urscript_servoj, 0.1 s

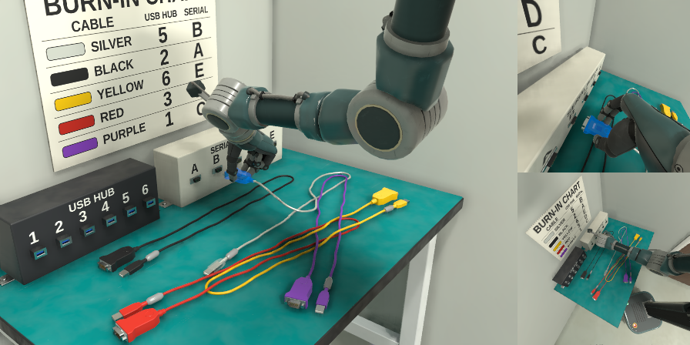R joints -4 18 44 73 -24 -69 104, 246 -651 59, 22 -23 -95, -71 -71 1, 25, tips 15 27 124, 24 67 125, 6 66 125, -10 43 55, -22 41 51. Torso joints 915. Base. Camera 260 335 486, -5 -92 -40, -100 5 0
servoj([-0.0617, 0.3156, 0.7751, 1.2728, -0.4268, -1.1995, 1.8207])
rq_move(189)
set_thumb([0.015, 0.027, 0.124])
set_index([0.024, 0.067, 0.125])
set_middle([0.006, 0.066, 0.125])
set_ring([-0.010, 0.043, 0.055])
set_little([-0.022, 0.041, 0.051])
set_torso([0.915])
set_base([0.000, 0.000, 0.0000])

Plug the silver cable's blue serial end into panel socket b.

servoj([-0.0627, 0.3154, 0.7747, 1.2734, -0.4264, -1.1989, 1.8198])
rq_move(230)
set_thumb([0.017, 0.040, 0.121])
set_index([0.023, 0.060, 0.123])
set_middle([0.006, 0.061, 0.123])
set_ring([-0.010, 0.044, 0.055])
set_little([-0.021, 0.041, 0.051])
